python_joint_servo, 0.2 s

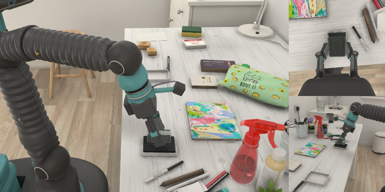R joints 27 -16 104 8 74 -24, 411 -146 49, 35 -2 -93, -7 -100 0, 50. Torso joints 89. Camera 347 -715 559, 4 82 -56, 100 -4 0
arm.servo_j([0.480, -0.285, 1.811, 0.148, 1.284, -0.424])
arm.gripper.move(0.050)
torso.move(0.089)

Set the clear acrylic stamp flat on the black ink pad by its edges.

arm.servo_j([0.482, -0.286, 1.821, 0.150, 1.275, -0.428])
arm.gripper.move(0.040)
